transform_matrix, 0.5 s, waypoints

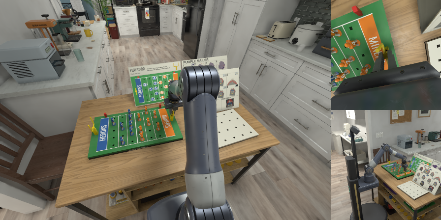R 621 -68 107, 19 0 -98, -1 -100 0, 13. Base. Head -14 44. Camera 21 133 726, 70 -18 -69, -25 -97 0
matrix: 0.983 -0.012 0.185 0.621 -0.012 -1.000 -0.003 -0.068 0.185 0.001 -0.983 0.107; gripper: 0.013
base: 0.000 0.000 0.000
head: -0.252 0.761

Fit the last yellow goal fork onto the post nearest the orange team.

matrix: 0.981 -0.021 0.191 0.622 -0.020 -1.000 -0.006 -0.068 0.192 0.002 -0.981 0.088; gripper: 0.000
